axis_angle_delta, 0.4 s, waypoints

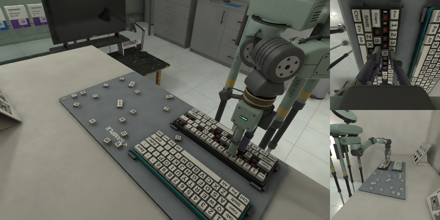R 562 190 56, 0 0 -100, 99 14 0, 21. Camera 949 334 440, -51 -59 -62, -79 60 8

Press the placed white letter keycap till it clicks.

position: 0.0 0.0 0.4; rotation: 0.57 -0.82 0.02 0.1; gripper: 0.0
